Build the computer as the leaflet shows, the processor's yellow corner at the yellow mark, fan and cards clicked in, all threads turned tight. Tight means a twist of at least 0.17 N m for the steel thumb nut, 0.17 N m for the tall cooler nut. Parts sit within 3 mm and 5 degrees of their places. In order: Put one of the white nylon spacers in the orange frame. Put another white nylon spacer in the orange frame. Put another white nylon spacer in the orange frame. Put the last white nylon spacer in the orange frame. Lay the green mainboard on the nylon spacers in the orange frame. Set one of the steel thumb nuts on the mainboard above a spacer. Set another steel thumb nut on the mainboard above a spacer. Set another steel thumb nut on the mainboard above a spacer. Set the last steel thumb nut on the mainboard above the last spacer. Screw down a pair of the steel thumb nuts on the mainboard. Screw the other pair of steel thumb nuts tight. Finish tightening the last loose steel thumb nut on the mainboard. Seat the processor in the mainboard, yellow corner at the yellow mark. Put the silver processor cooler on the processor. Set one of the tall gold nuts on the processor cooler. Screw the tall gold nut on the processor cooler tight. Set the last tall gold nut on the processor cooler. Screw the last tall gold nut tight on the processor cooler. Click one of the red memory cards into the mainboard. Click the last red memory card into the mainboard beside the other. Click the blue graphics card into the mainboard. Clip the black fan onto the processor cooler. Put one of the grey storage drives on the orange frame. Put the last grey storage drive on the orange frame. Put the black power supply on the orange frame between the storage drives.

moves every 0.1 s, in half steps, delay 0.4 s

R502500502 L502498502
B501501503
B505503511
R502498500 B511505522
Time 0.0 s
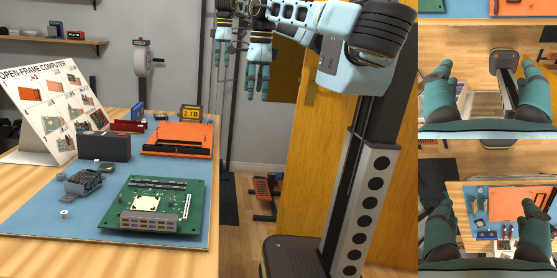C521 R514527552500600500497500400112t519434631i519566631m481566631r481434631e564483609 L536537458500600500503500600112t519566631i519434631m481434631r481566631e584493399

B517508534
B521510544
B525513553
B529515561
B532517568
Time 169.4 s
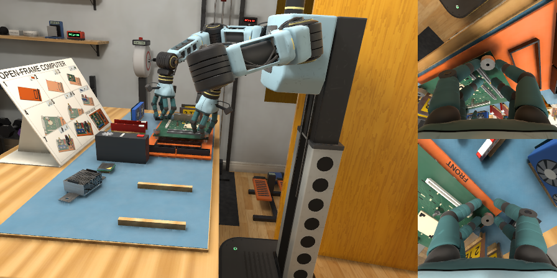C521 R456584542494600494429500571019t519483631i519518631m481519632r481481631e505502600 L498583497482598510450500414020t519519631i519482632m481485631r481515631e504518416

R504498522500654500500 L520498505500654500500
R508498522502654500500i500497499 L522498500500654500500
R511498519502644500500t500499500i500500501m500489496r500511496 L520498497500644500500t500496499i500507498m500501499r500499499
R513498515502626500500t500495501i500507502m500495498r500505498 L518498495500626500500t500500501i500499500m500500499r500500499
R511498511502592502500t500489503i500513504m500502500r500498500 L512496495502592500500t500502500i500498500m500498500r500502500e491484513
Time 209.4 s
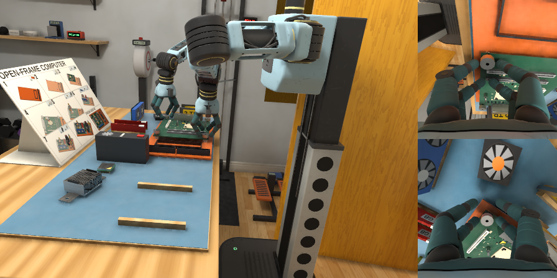C521 R457584548495600507582500557030t519477631i519523631m481523631r481476631e505501600 L502584499499598521400500494030t519523630i519477631m481487628r481512628e502504416

R501456492496534498500 L482450439494500500500
R501464486494556496500 L472456408492500501500m500499500
R501480484492570497500 L464462386490500499500m500499500
R501490484490578497500 L461466374488500499500e574476417
R501496484490578497500 L461466372488500499500e577478427
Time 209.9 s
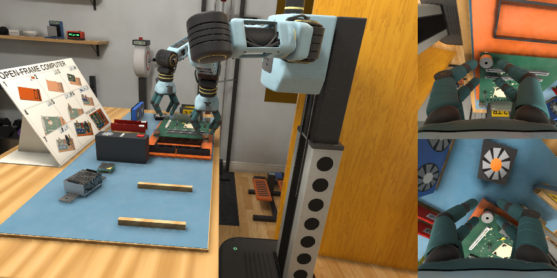C521 R457580548496600507585500553031t519476631i519523631m481524631r481476631e505499600 L501580497499598520400500494031t518523631i519476631m481478631r481523631e503502414

R501498486488580499500 L461464374488500499500
R501500486488580501500 L461464374488500499500
R501500486488580503500 L461464372486500499500
R501498486490578503500 L461466372486500499500
R501500486490574503500 L461466372486500499500
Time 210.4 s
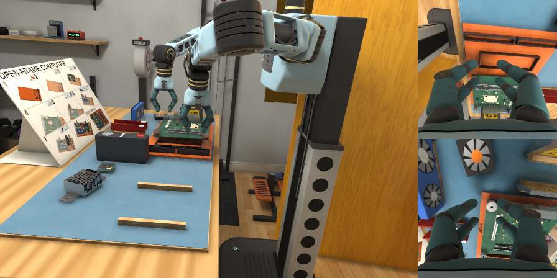C521 R457577545500600502599500511031t519476631i519523631m481524631r481476631e505499600 L494572475499599515400500494031t518523631i519476631m481477631r481523631e516497397

R501506490492562503500 L461466374488500499500
R503514492494546502500 L464468378488500499500
R502512496496526502500 L469480400488500501500
L477494423490500501500
L487500455
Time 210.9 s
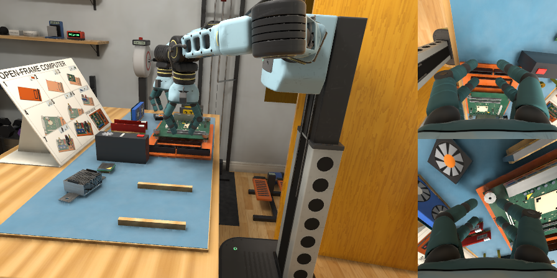C521 R456577542497600494587500451031t519476631i519523631m481524631r481476631e506500601 L485565447499600506400500494031t518523631i519476631m481477631r481523631e533496386

hold
hold
hold
hold
hold
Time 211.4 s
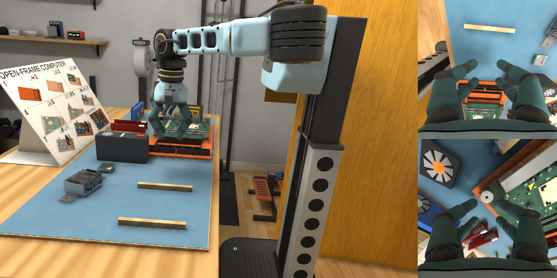C521 R456579541495600493578500438031t519476631i519523631m481524631r481476631e506501601 L479562429500600501400500495031t518523631i519476631m481477631r481523631e540498383

hold
R502510502500504502500
R502518504500510502500e496504496
R502524504500512502500e496504494
R502524504500512500500i500499500
R502520502t500505499i500491498m500491498r500508498
R502514502500506500500t500502500i500498500m500498500r500502500
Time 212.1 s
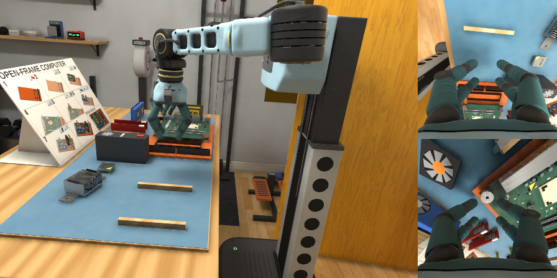C521 R456580541494600493578500437031t519476631i519523631m481524631r481476631e506501601 L479562429500600500400500494031t518523631i519476631m481477631r481523631e540498383

Rt500508498i500488496m500488497r500512497
Rt500499501i500503501m500502501r500498501
hold
Rt500497501i500505501r500495502
Ri500502501
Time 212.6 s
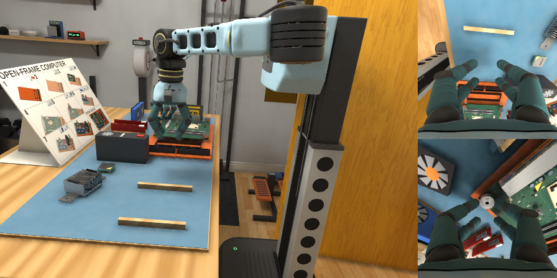C521 R456584541494600494573500432024t519479630i519519631m481520630r481480630e505502600 L479562429500600500400500494031t518523631i519476631m481477631r481523631e540498383

Ri500501500
R502498500500498500500t500505500i500495500m500495500r500505500
Ri500494500m500495500
R502498500500496500500t500505500m500495500r500505500
R502500502500498500500t500500499m500495500r500505500
Rt500502499i500497499m500499500r500501500
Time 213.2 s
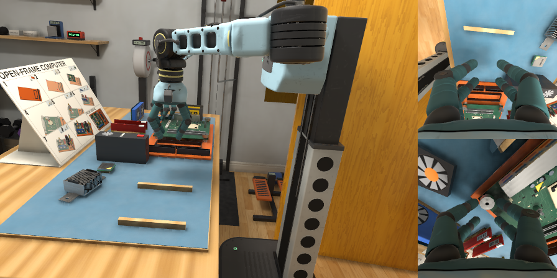C521 R456584541494600494573500432028t519478631i519522631m481521631r481478631e505502600 L479562429500600500400500494031t518523631i519476631m481477631r481523631e540498383

R502500502500502500500t500515494i500478490m500481491r500519491
R500498504500516500500t500527487i500462477m500466478r500535478
R498498506500542500500t500530484i500458471m500464474r500536474
R497498508500564500500t500529484i500458470m500471478r500529478
R497498510500578500500t500530483i500456468m500469476r500531476
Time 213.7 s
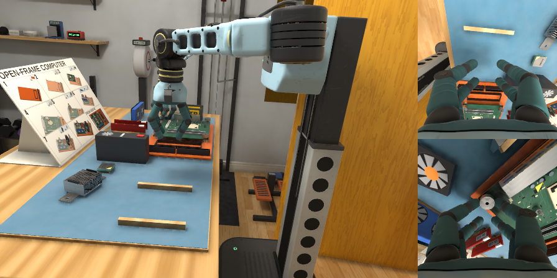C521 R456584541494600494574500433021t519481631i519518632m481515631r481485631e505502600 L479562429500600500400500494031t518523631i519476631m481477631r481523631e540498383

R499498510500568500500t500532481i500454464m500468473r500532473
R500498506500544500500
hold
Rm500468473
hold
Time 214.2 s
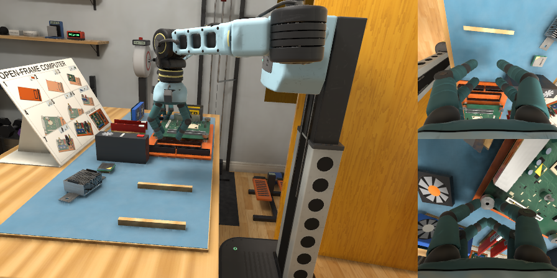C521 R455584543492600496546500411016t519484630i519516631m481505626r481495627e505502600 L479562429500600500400500494031t518523631i519476631m481477631r481523631e540498383

hold
R502498504500524500500
R501498508500550500500
R501498512500570500500
R503498512500572500500e496492496
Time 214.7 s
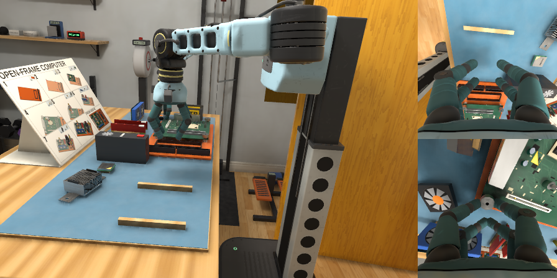C521 R455584543492600497533500406016t518484630i519516631m481505626r481495627e505502600 L479562429500600500400500494031t518523631i519476631m481477631r481523631e540498383

R503498508500552500500e496492494
Re498494494
hold
hold
hold
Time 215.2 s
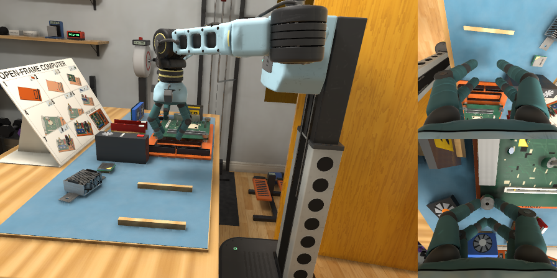C521 R455585545491600500497500400016t518484630i519516631m481505626r481495627e505502600 L479562429500600500400500494031t518523631i519476631m481477631r481523631e540498383

R502496500502494500500t500525487i500462476m500474481r500526481
R502496498502486500500t500509497i500486495m500490495r500510495
R502498498500482500500t500499500i500501500m500501500r500499500
R502498498500482500500t500497500i500503500m500503500r500497500
R502498500500484500500t500497500i500504500m500503500r500497500
R502498500500484500500
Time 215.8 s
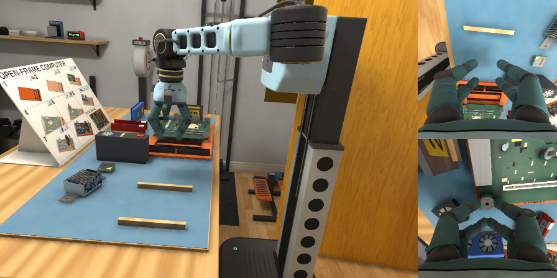C521 R455584545492600501491500400016t518484630i519516631m481505626r481495627e505501600 L479562429500600500400500494031t518523631i519476631m481477631r481523631e540498383

R502498496500470500500
R504500494500448500500m500506502r500494502
R505500490500420500500m500509503r500491503
R507500487500400500500m500510503r500490503
R509500487498400500500m500508502r500492502
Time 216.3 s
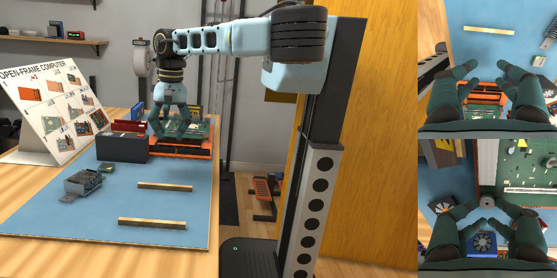C521 R454584544492600500503500400025t518479630i519520631m481508627r481492627e505501599 L479562429500600500400500494031t518523631i519476631m481477631r481523631e540498383

R509500489498414500500t500499501m500506502
R508498495500442500500r500496501
hold
hold
Rm500501500
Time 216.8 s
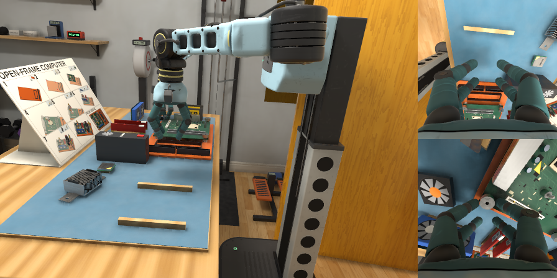C521 R455584542493600496554500416026t518479630i519521631m481518630r481482630e505502600 L479562429500600500400500494031t518523631i519476631m481477631r481523631e540498383

R502500500
hold
R502500500498500502500t500506500i500495500m500495500r500505500
R504498500498498502500
Rt500506500i500495500m500495500r500505500
